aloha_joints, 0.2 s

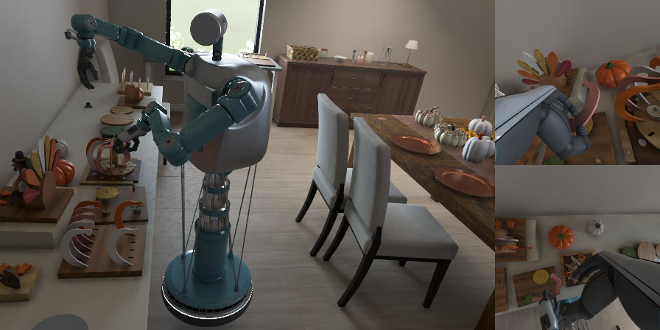R joints 114 45 -89 85 111 -103 114, 474 -211 452, -25 66 -71, 25 -66 -71, 50, tips 15 11 124, 23 74 126, 7 78 125. L joints 56 0 -86 104 13 -103 104, 383 -98 180, 7 -19 -98, -98 -18 -3, 10, tips 17 -29 106, 18 -64 108, 6 -44 65. Torso joints 384. Base. Camera 755 1417 907, -49 -76 -43, -86 49 11
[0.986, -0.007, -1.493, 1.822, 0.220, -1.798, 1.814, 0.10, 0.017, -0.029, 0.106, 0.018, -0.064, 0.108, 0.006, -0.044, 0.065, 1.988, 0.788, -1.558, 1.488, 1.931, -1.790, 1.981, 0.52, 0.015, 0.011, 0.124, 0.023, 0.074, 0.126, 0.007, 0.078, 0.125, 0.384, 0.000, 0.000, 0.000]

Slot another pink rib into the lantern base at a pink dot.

[0.985, 0.039, -1.438, 1.942, 0.175, -1.784, 1.891, 0.00, 0.017, -0.031, 0.105, 0.018, -0.060, 0.106, 0.006, -0.044, 0.065, 1.986, 0.787, -1.559, 1.488, 1.929, -1.789, 1.981, 0.31, 0.015, 0.022, 0.124, 0.023, 0.063, 0.126, 0.007, 0.066, 0.125, 0.385, 0.000, 0.000, 0.000]
